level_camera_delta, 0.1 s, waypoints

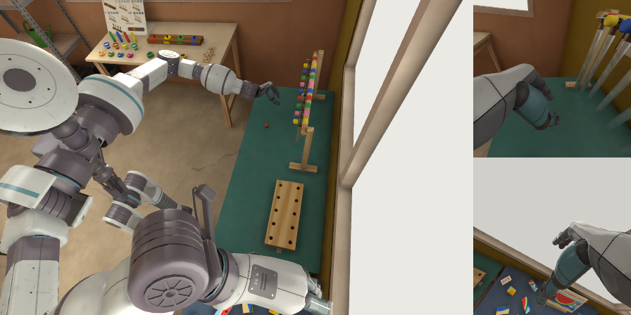R 5 507 49, 0 100 0, 97 0 -26, 119, tips 21 -14 152, 30 130 154, 6 130 155. L 106 1089 1098, 58 81 -10, -14 -3 -99, 20, tips 21 -30 153, 22 -86 155, 9 -54 92. Base. Camera 1253, -11 83 54, 99 13 0

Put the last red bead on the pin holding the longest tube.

R501501500500500499500t500500500 L484528481503499518501t500500500i500500500m500500500 B500500500
